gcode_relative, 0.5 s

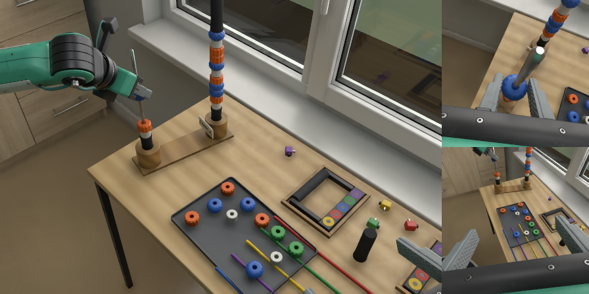R 434 -220 394, 43 79 -44, 90 -40 16, 110. L 617 371 234, 67 8 -74, 12 -99 1, 35. Base. Camera 160 -249 817, 54 45 -71, 65 -76 1

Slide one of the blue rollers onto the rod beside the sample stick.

T2 G91 G1 X0.2 Y0.1 Z-63.1 A0.0 B0.0 C0.0 S50.3
